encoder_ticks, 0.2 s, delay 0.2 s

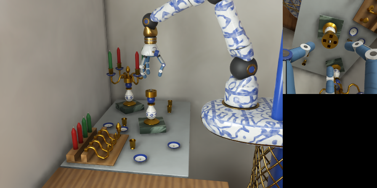R joints -30 19 -46 103 15 64 -18, 479 -60 1097, 1 0 -100, 100 -5 1, 71, tips 0 -43 146, 37 21 147, -38 22 146. Torso joints 588. Base. Camera 258 1178 1395, 21 -93 -30, -98 -21 -3
1709,2264,1524,3223,2219,2773,1838,71,0,-43,146,37,21,147,-38,22,146,588,0,0,2048

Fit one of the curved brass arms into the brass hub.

1697,2262,1525,3207,2215,2783,1861,65,0,-39,146,33,19,147,-35,19,146,587,0,0,2048
